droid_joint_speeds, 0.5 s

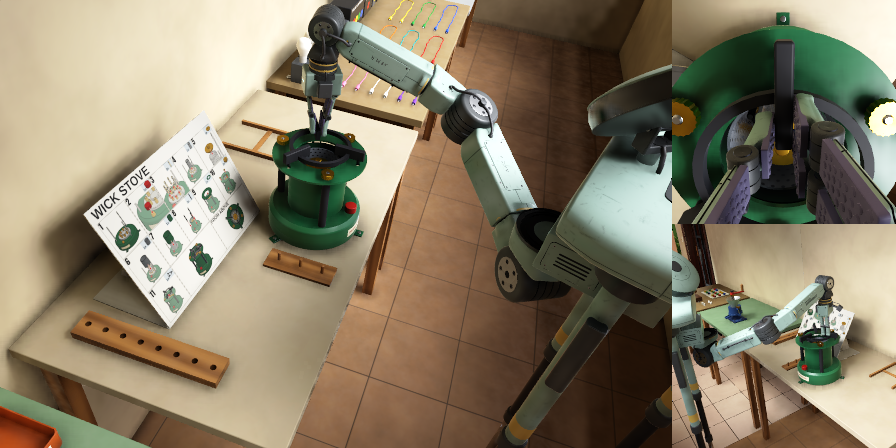R joints 41 112 -78 62 -76 110 68, 814 -77 261, 0 0 -100, -67 -74 0, 12. Torso joints 617. Base. Camera 175 835 959, 38 -63 -67, -80 -59 10

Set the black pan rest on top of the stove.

[0.02, -0.03, -0.01, 0.06, -0.01, -0.04, 0.03, 1.00, 0.000, 0.000, 0.000, 0.000]
